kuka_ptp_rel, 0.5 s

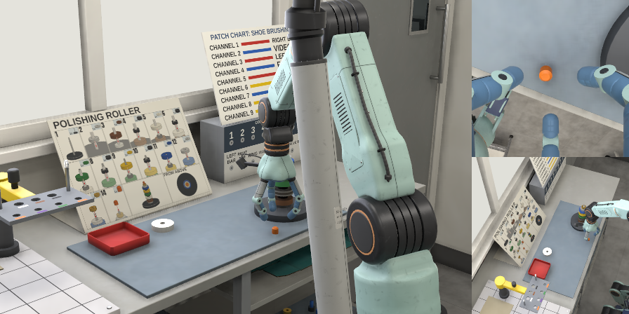R joints 19 14 110 5 45 69, 401 -139 863, -1 0 -100, -1 -100 0, 58, tips 0 -37 146, 32 19 147, -32 19 147. Torso joints 163. Base. Camera -673 877 1457, 74 -61 -29, -64 -77 0

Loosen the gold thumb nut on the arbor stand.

PTP_REL {A1 2.50, A2 -3.53, A3 -11.40, A4 -0.49, A5 14.93, A6 40.39}
GRIP(58.0)
